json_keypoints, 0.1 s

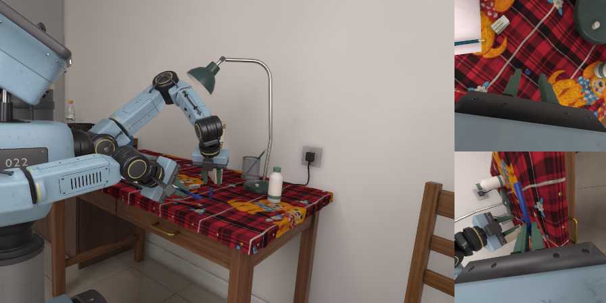R 330 354 71, -12 86 -49, 1 -49 -87, 7. L 270 524 67, -25 38 -89, 83 56 1, 36. Camera 981 -156 319, -68 72 -15, 71 70 7
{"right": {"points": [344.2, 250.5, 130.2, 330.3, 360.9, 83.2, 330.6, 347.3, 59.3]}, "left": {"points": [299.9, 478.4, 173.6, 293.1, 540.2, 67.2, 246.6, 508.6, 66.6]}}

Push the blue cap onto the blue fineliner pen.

{"right": {"points": [344.0, 250.6, 130.3, 330.1, 359.2, 80.1, 330.4, 349.3, 62.5]}, "left": {"points": [299.9, 479.4, 173.2, 292.0, 541.6, 67.1, 246.0, 509.3, 66.5]}}
